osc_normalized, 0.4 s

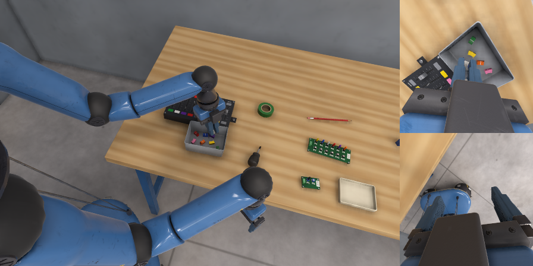R 491 -310 843, 0 0 -100, 0 -100 0, 94. L 593 -34 875, 7 -19 -98, -99 10 -9, 10. Camera 216 -433 1660, 35 44 -83, 81 -59 3

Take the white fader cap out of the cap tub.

[0.000, 0.000, 0.000, 0.000, 0.000, 0.000, -1.00, -0.185, 0.084, 0.178, -0.087, 0.218, 0.347, 1.00]
